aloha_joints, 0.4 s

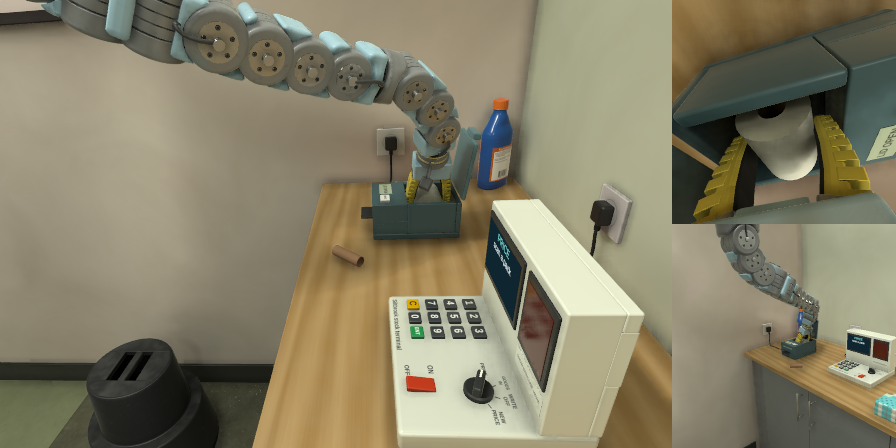R joints 20 20 -17 2 6 -22 -70, 756 192 73, 9 38 -92, -97 23 0, 62. Torso joints 504. Base. Camera 421 -677 482, 11 89 -45, 99 -16 -6
[0.356, 0.355, -0.297, 0.038, 0.108, -0.379, -1.226, 0.68, 0.504, 0.000, 0.000, 0.000]

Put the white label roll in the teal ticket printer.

[0.304, 0.357, -0.263, 0.033, 0.145, -0.369, -1.249, 0.57, 0.504, 0.000, 0.000, 0.000]
